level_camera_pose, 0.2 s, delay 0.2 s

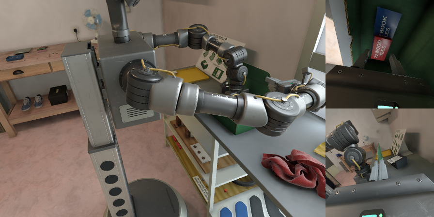R 449 408 846, -38 0 92, 92 11 38, 1. L 334 592 868, 7 99 -16, 92 0 38, 59. Base. Camera 654, -4 53 85, 100 7 0
R612602461462500592592511538001 L583648467507599484592500538059 B500500500

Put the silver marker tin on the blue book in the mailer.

R612602461462500593592511538000 L574634485504599488592500538065
